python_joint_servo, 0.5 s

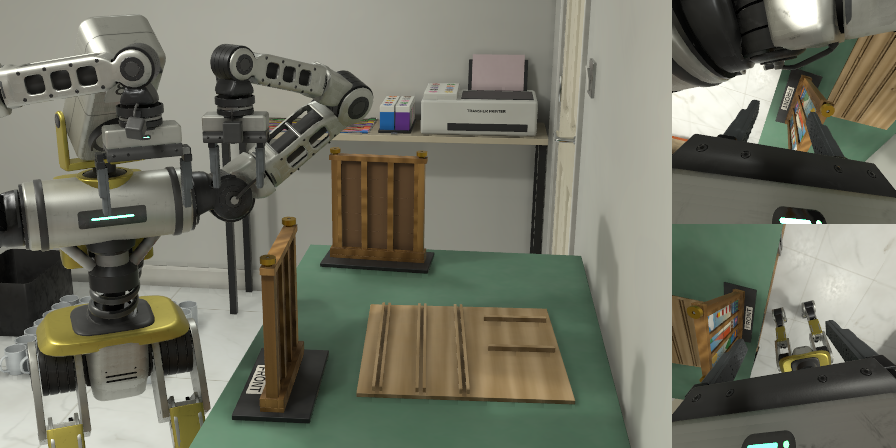R joints 143 6 -100 77 -38 98 -109, 340 30 375, 0 0 -100, 0 -100 0, 110. L joints 5 121 59 130 -22 105 -136, 159 219 346, 1 0 -100, 40 92 0, 66. Torso joints 358. Base. Camera 1708 -159 762, -90 33 -30, 34 94 -1
right.servo_j([2.488, 0.100, -1.749, 1.348, -0.668, 1.715, -1.909])
right.gripper.move(0.110)
left.servo_j([0.092, 2.114, 1.030, 2.267, -0.390, 1.834, -2.379])
left.gripper.move(0.066)
torso.move(0.358)
base.move(0.000, 0.000, 0.000)

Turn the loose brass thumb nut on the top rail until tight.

finish()
